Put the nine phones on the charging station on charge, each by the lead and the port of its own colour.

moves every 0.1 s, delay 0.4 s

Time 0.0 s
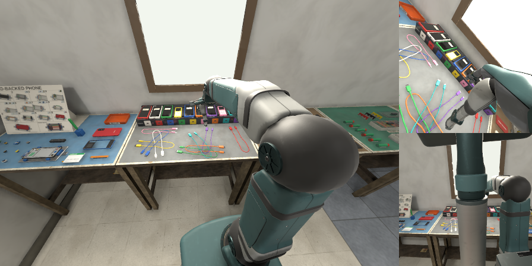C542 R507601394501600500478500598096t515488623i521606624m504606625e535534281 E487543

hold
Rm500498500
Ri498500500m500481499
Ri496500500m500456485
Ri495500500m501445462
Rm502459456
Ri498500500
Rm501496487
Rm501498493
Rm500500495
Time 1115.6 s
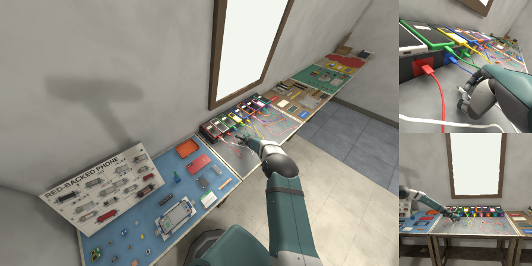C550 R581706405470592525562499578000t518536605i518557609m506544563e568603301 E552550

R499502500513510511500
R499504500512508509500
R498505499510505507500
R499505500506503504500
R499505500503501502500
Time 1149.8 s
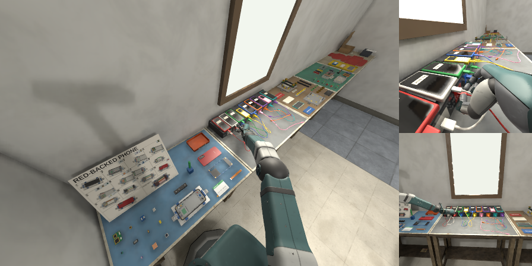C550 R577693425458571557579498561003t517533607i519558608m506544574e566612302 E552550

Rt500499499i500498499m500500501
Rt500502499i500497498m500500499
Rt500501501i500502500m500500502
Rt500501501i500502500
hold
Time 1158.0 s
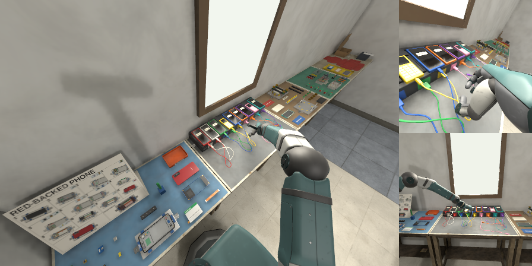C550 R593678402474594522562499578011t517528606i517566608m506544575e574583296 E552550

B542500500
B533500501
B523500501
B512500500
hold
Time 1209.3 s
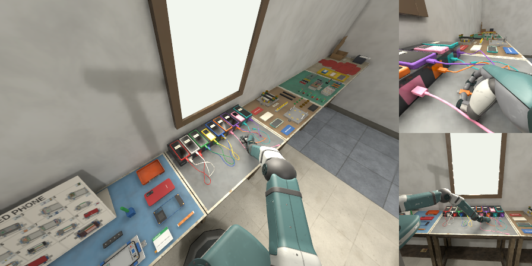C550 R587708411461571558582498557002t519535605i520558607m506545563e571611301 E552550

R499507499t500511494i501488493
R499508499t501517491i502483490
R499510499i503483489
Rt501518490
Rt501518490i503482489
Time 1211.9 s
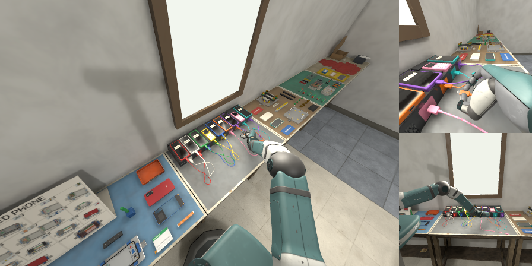C550 R585692411460568561583499555002t517534607i518557609m506546563e569598299 E552550

B464500499
B480500499
hold
hold
hold
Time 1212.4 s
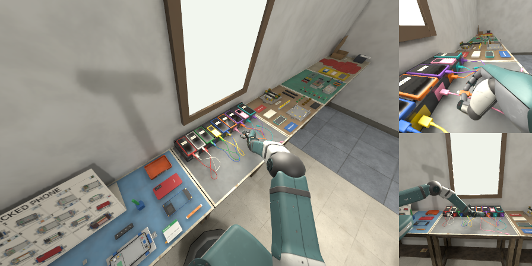C550 R585692412460568561583499555002t517534607i518557609m506546563e571598300 E552550

hold
hold
hold
hold
hold
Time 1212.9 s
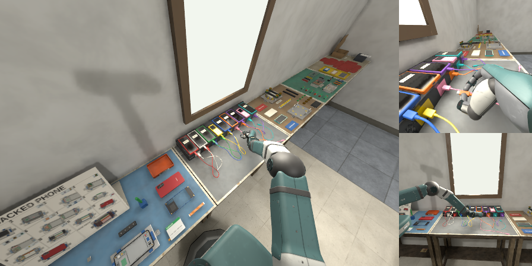C550 R585692411460568561583499555002t517534607i518557609m506546563e570598299 E552550

R497499506500499500500
R495499512
R494498515500498499500
R494497515500498499500
R493498515499498499500
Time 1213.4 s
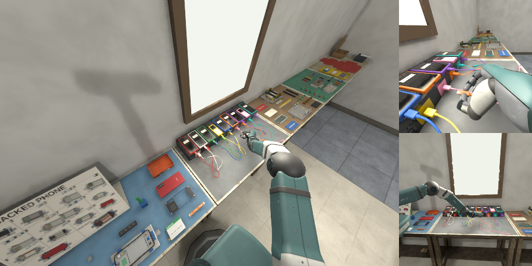C550 R584692412460568561583499556002t517534607i518557609m506546563e569599300 E552550

R493498515
R493498515500498500500
R494498514
R497499508500499499500
hold
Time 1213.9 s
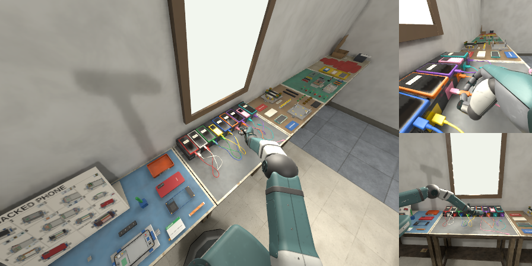C550 R581691421458569559581499559002t517534607i518557609m506546563e568605301 E552550

hold
R500500500
hold
R500500500
hold
R498500503498500501500
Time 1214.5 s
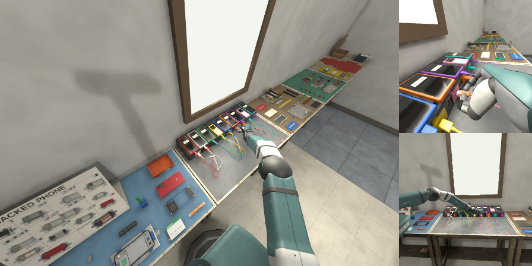C550 R579691424458570558580498560002t517534607i518557609m506546563e567609302 E552550

R496500506496500502500
R495500508495501503500
R496499507495501503500
hold
R499499501
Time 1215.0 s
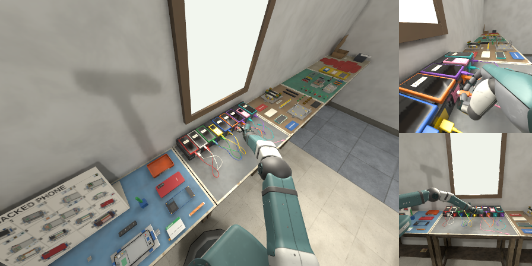C550 R578691425457571557580501560002t517534607i518557609m506546563e566611302 E552550

hold
R500500500
hold
R499500502
R498500503500499500500
R497500504
R498500503
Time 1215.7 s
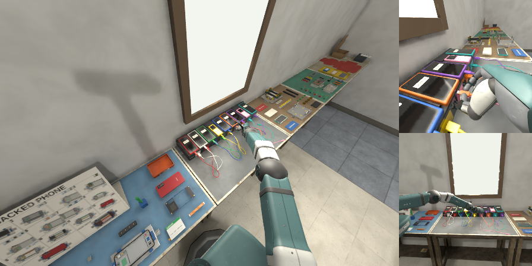C550 R577691427456572554581506559002t517534607i518557609m506546563e566614302 E552550

R499499502
R499499501
hold
R499499501
R499499501
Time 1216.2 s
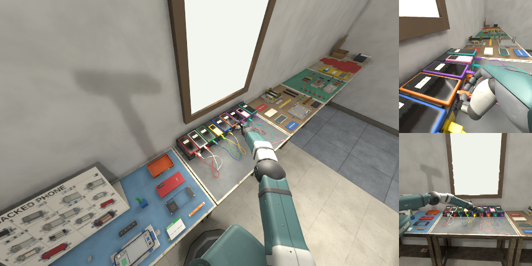C550 R576691428455572553580506559002t517534607i518557609m506546563e565617302 E552550

R499500501
Rt502511495i502489494
R500500501500499499500t502512494i502488493
Rt502514493i503486492
R500500501500500500500t502516491i503485490
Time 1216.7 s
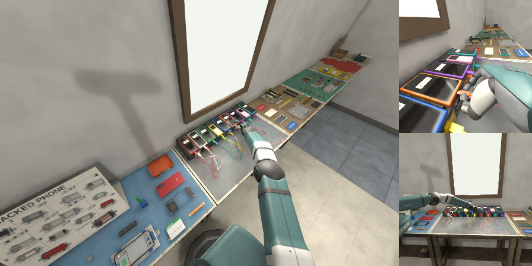C550 R576691429455572553580506560002t517534607i518557609m506546563e565618302 E552550

Rt503517490i504484489
Rt503518490i504483489
R500499500
Rt503519489i504482488
R499500500t504523485i505478484
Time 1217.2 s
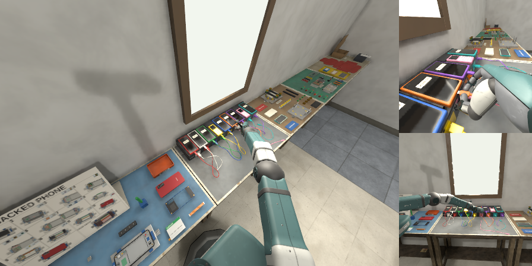C550 R576691429455572553580505560002t517535607i519557609m506546563e565618302 E552550

R499500501t504524484i505478483
R498500502
hold
R498500503
R499500502
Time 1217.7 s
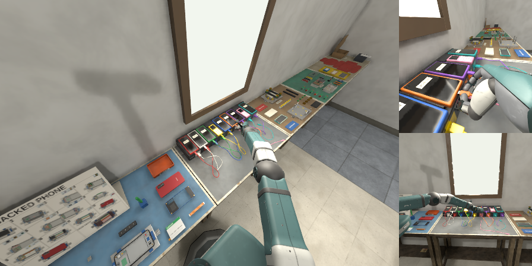C550 R576691429455572553580505560002t517535607i519557609m506546563e565618302 E552550

hold
hold
hold
R500501500500500500500
R500501500
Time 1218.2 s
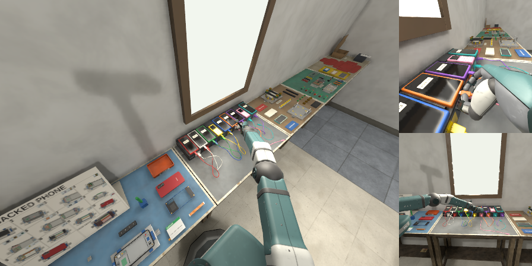C550 R575691430455572553580505560001t515535606i519557609m506546563e565619302 E552550

hold
Rt507523485
hold
Rt506521487i504480485
R500501501t506523485i505478483
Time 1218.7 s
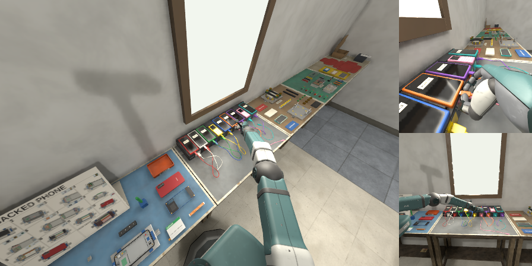C550 R575691430455572553580505560001t515535606i519557609m506546563e565619302 E552550

R499500501t506524484i505477482
R499500502t506522486i505479484
R498500502t506524484i505477483
R498500503
hold
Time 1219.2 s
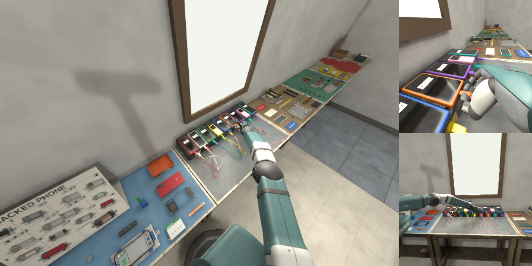C550 R575691430455572553580505560002t516535607i519557609m506546563e565620302 E552550

hold
hold
hold
hold
hold
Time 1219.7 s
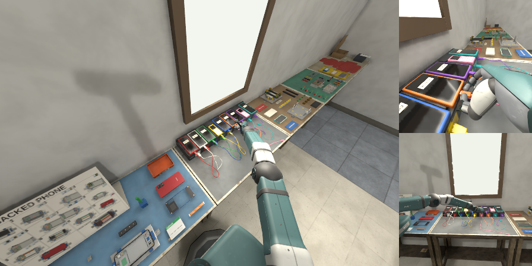C550 R575691431455572553580505560002t517535607i519557609m506546563e564621302 E552550

R500500500
R501500499t504520487i504481486
Rt501507496i501493496
Rt500499500i500501500
Rt500497500i500503500
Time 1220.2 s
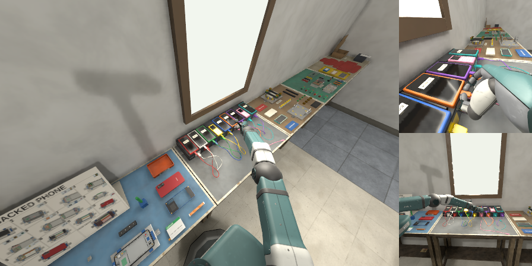C550 R575691430455572553580505560002t518535607i519557609m506546563e564620302 E552550

Rt500494502i500506500
Rt499491500i499510499m500499505
Rt500495500i499507499m500498507
Rt500499499i499503499m500498507
Rt500502499m500500506
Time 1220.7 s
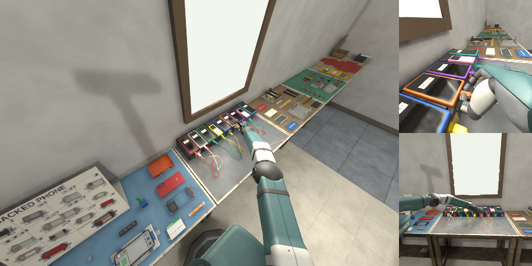C550 R575691430455572553580505560005t518533607i519559609m506546563e565620302 E552550

Rm500500505
hold
hold
hold
R501499499500500499500
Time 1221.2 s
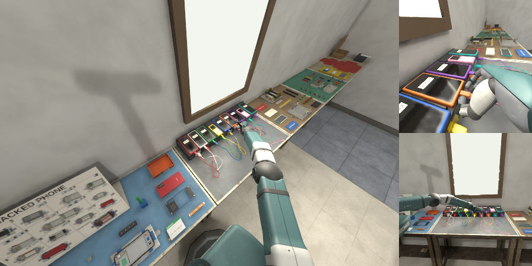C550 R575691430455572553580505560013t518527607i517566608m506544572e565620302 E552550

R505495494502499497500
R509491488503498495500t500501500
R513487480500497494500t500505498i501494498m500500499
R514485476495496492500t500502500i500498500m500500501
R513485476491494491500t500508497i501492497m500500499
R510488479488492490500t500499501i500500501m500500501
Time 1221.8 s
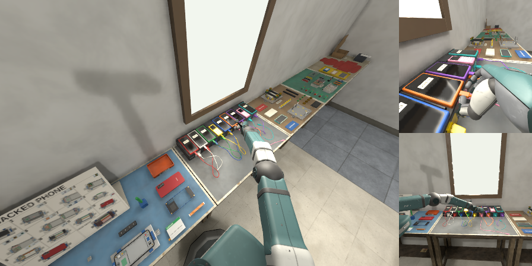C550 R576690428457572554579502561012t517528606i517566608m506543574e566613302 E552550

R506492484488490489500i500501501
R503495489488488489500
R501496493489488489500
R501496494490487489500
R500497494492487489500
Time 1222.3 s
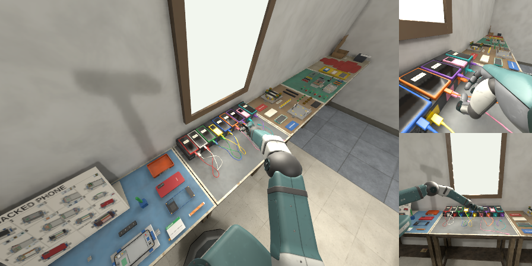C550 R583683416465586538571498570006t518532606i518562607m506543574e568596299 E552550

R500497494493487489500
R500498494493486489500
R501498495494486490500
R500499497496491494500
hold
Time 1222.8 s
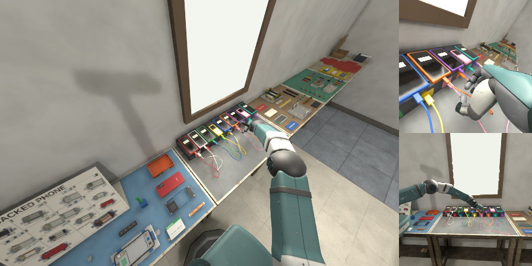C550 R584682412477596516552499585008t518530606i518563608m506543574e568595299 E552550

hold
hold
B503500500
B512500500
B526500500
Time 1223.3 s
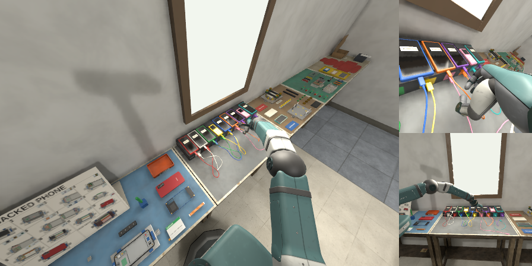C550 R584682410485599507541500591008t517530606i518563608m506543574e568595299 E552550

B540500501
B551500501
B559500501
R500500500500500500500 B564500501
B565500502
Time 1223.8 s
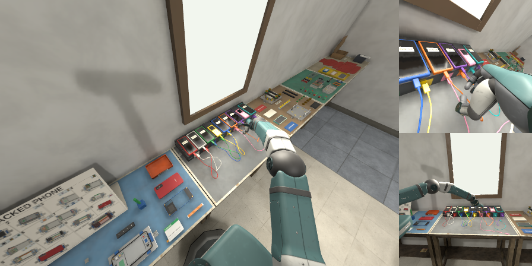C550 R585681410485599508541499591008t517530606i518563608m506543574e568595299 E552550

B563500502
B559500502
B551500501
B539500501
B526500500
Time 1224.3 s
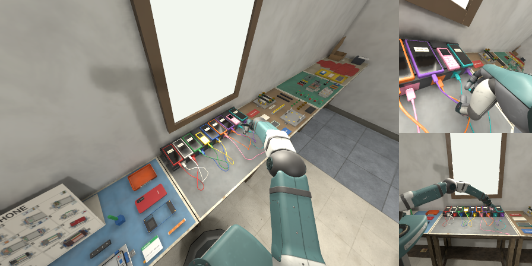C550 R584682410485599507541500591008t517530606i518563608m506543574e570595301 E552550

B513500500
hold
hold
R500512500 B500500500
R501526501500501501500
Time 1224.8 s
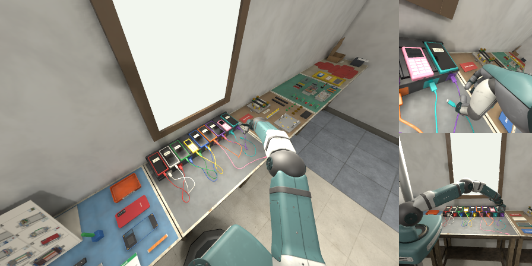C550 R584682410485599507541500591008t517530606i518563608m506543574e568595299 E552550

R501534501
R500533501501501501500
R500532501501501501500
R500531501501501501500
R500519501
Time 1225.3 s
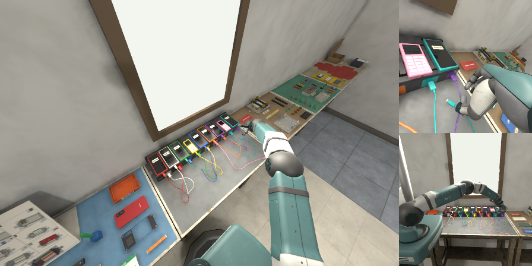C550 R584689410484598507542500591008t517530606i518563608m506543574e568602300 E552550

R500507500
hold
hold
R501506500
R500512499
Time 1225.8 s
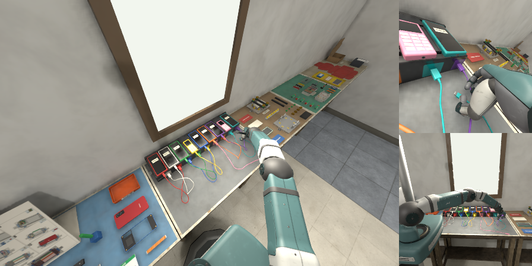C550 R584702411483598509543499590008t517530606i518563608m506543574e568611301 E552550

R500513499500501501500
R500509500i500501500
R501506500500500500500
R501504500
R500503499i499500500
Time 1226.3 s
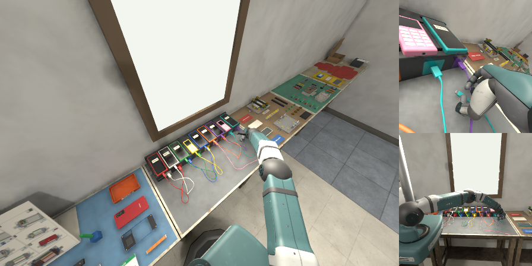C550 R584706411483598509543500590008t517530606i518563608m506543574e569615301 E552550

R500502499
hold
hold
R500502500t500505500i501495500
R500504500
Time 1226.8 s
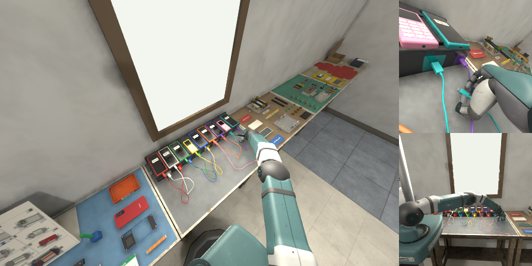C550 R584708411483598509543499590009t518530606i518564608m506543574e569617302 E552550

R500505499i501495500
R500506499i500495500
R500507499i500495500
Rt500498501i501495500
Rt500500499i500497499m500500499
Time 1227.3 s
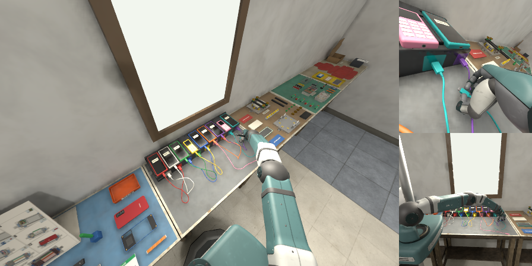C550 R585708411483598509543499590003t518534606i518561608m506543574e569617302 E552550

R499508499t500505498i501494497m500500497
Rt500509496i501491495
Rm500500497
Rm500500497
Rm500500497
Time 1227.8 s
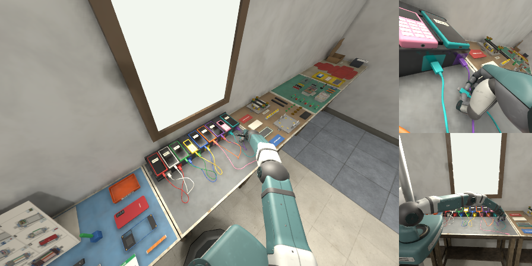C550 R585708411483598510543499590002t518534605i519558607m506543573e569618302 E552550

Rm500500497
hold
Rm500500497
R500501500500502502500
R500502499501505504500m500500497
R499502498503509507500
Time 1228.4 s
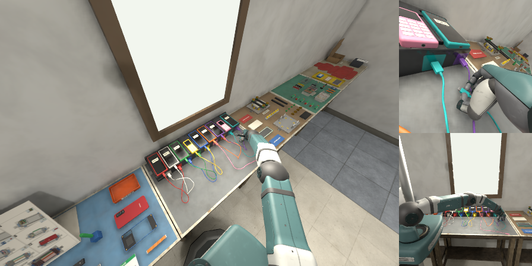C550 R585708412483598510543499590001t518534605i518558607m506543568e569618302 E552550

R499502498504512509500
R499502499506513510500t501509496i502491495m500501498
R499502500507513510500
R499502499508513510500
R499502500508512510500
R499502500509512510500
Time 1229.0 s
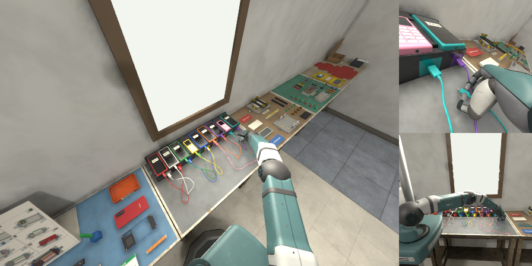C550 R584708411475595517555499583001t518535606i518558608m507544564e569614302 E552550

R499502500510511511500
R499502500511511510500
R499502500512510510500
R499503500512509510500
R499503500513509510500
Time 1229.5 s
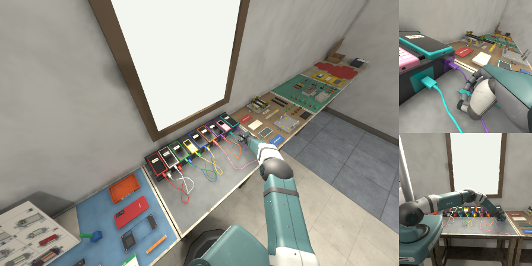C550 R583708412464584540573499568001t518535605i519558608m507544563e569611301 E552550

R499504500511507508500
R499505500507504505500
R499506500
hold
hold
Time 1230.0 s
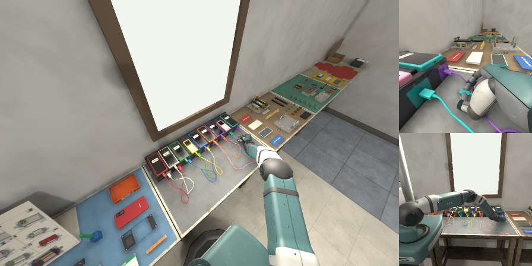C550 R583707413459568560582499557001t518535605i519558608m507544563e569613302 E552550

R499507500t501513493i502486492
R499509500t502517491i503483490
Ri503483489
R499509500
Ri503482489m500501500
hold
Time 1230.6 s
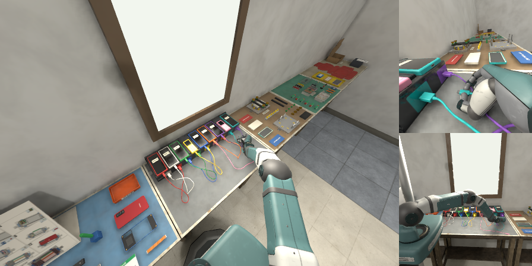C550 R583707414459565564583498555001t518535605i519558608m506544563e569614302 E552550

hold
R500500500498499499500
R499497500496498498500
R498491503496498498500
R497482507497498499500t502516491i503484490
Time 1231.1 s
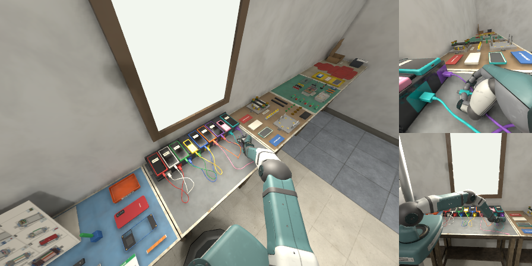C550 R583707414459565564583498555002t518535606i519557608m506545562e569614302 E552550

R496477514t501513494i501487493
R495475519499499500500t501509496i502491495m500500499
R496476521500499500500i500491495
R497478519
R498487511i499490494m500500501
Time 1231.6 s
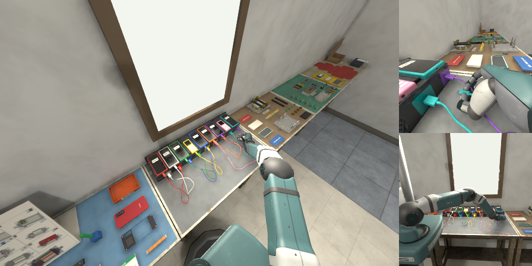C550 R582702416459569559582499558002t518535606i520557609m506545562e568610301 E552550

Ri501491494
hold
hold
Ri502491495
hold
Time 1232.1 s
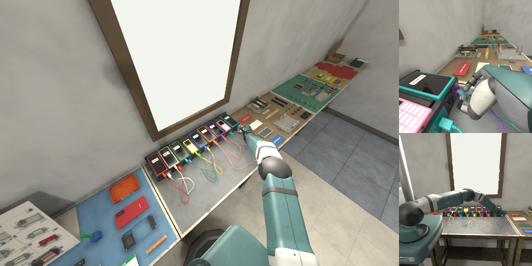C550 R580693423458569558581499559002t518534607i518557609m506545563e567610302 E552550

hold
hold
hold
hold
hold
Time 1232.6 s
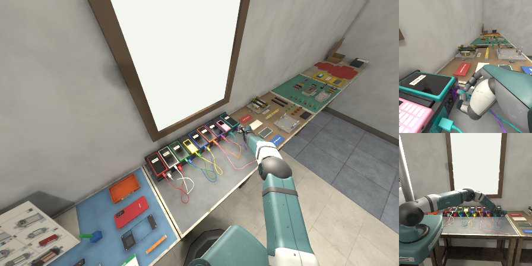C550 R580693423458569559581499559002t518534607i519556609m506545563e567610302 E552550

R499498502499498497500
R498497504498496495500t500509495i501493496
R497496504497495494500t500508495
R497496504497495494500t500508496
R497496504498495494500
R497497504498496495500i501494497
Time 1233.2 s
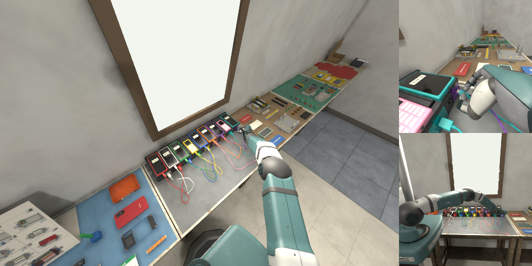C550 R580693424459571557580498560002t518534607i519556609m506545563e567611302 E552550

R498498502499497497500
Rt501507496
R500499500
hold
hold
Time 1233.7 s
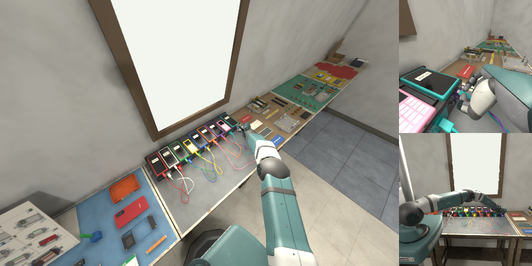C550 R579691426462577551574493567002t517534607i519556609m506545563e566612302 E552550

R499500502
R499501504501500501500
R498501504501501501500
R498501503500501501500
R498499502500500501500
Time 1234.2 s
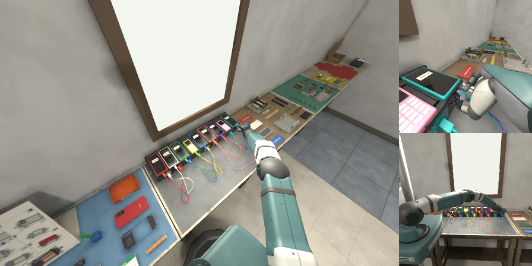C550 R578691426462577550574493567002t517534607i519556609m506545563e566613302 E552550

hold
R499498501500500501500
hold
R499499501
R499500502
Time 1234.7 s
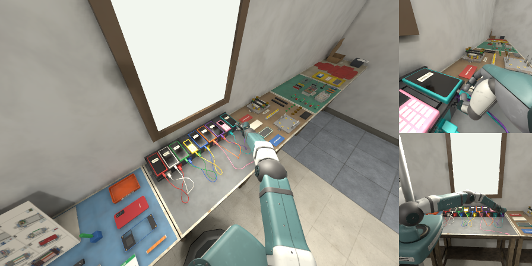C550 R578692428461577551574493567002t517534607i519556609m506545563e566615302 E552550

hold
Rt501508496
R500500500t502509496i502492496
Rt502510495i502491495
Rt502509496i501492496
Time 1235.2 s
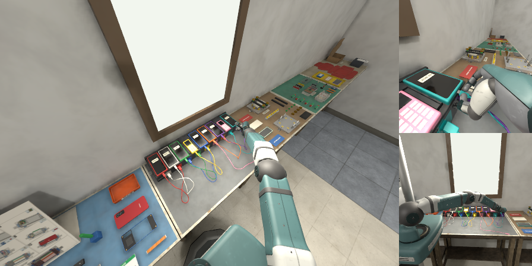C550 R577691428460576551575494566002t517534607i519557609m506545563e565616302 E552550

Rt502506497i500494496
hold
R500499500
hold
R500498500
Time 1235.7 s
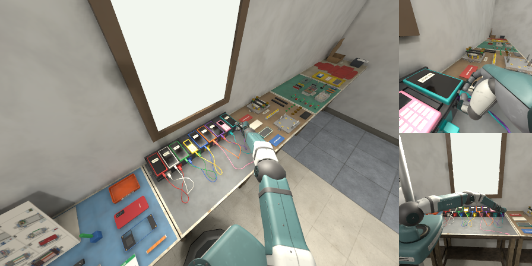C550 R577691428461576551575494566001t517535607i519557609m506545563e565616302 E552550

R499498500500500501500
R499497500
R499497500501500501500t501508496
Rt500506497
R500500499500500500500t499503499i500497499
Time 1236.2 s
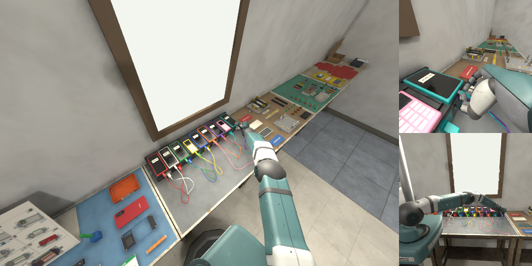C550 R577691428460576551575494566002t518534607i519556609m506545563e565616302 E552550

Rt499501502i499499502m500498512
Rt499502502
Rt500503501i500499501
Rt500499500i500499499m500500502
Rt500497499i500501499
